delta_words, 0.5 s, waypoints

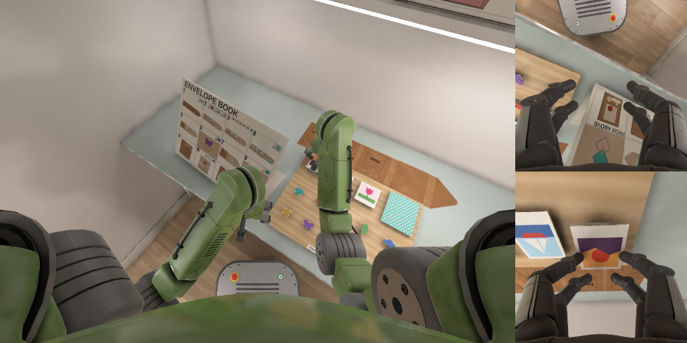R 241 623 419, 19 94 29, -84 0 54, 51, tips 18 -32 147, 18 34 147, -18 22 145, -18 -22 145. L -26 590 196, 2 99 15, -99 0 15, 74, tips 18 45 147, 18 -45 147, -18 -45 147, -18 45 147. Base. Head 0 60. Camera 682, 0 87 50, 100 0 0

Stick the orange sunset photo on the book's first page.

R right 100 down 5 away 151 tipaway 0 close 15t500506499i500490498m500501500r500499500 L right 1 away 1 open 1t500500500i500499500m500499500r500501500 E500500
